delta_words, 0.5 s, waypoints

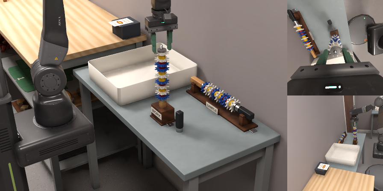R 44 669 1564, 0 100 0, -95 0 -31, 48. Base. Camera 979, -2 49 87, 100 4 0

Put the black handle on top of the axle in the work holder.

R right 7 up 33 near 18 tipaway 1 ccw 3 tipleft 1 open 6 B500500500
